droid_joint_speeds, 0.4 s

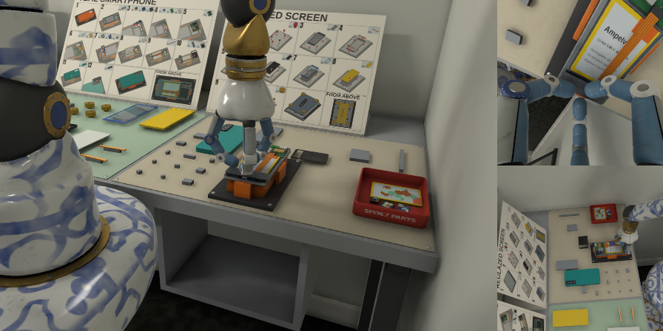R joints -24 7 -50 135 9 41 46, 337 -119 52, 0 0 -100, 21 -98 0, 14, tips 0 -15 132, 13 8 132, -13 7 133. Torso joints 435. Base. Camera -152 -419 324, 78 46 -42, 52 -85 3

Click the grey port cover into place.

[0.07, 0.07, 0.01, -0.02, 0.08, -0.01, -0.10, 1.00, 0.000, 0.012, 0.000, -0.011, -0.008, 0.000, 0.014, -0.006, 0.000, 0.000, 0.000, 0.000, 0.000]
